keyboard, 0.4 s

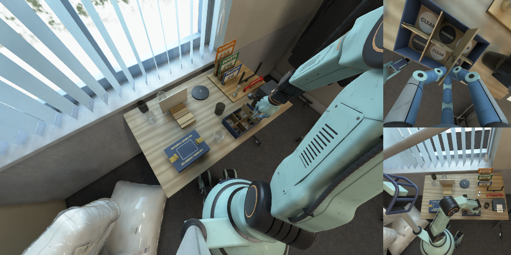R 341 587 338, -5 100 6, 83 0 56, 0, tips 0 -9 146, 6 4 146, -5 4 146. Base. Camera 690, 0 91 42, 100 0 0

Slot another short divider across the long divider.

> a2 f17 w2 k2 l2 z3
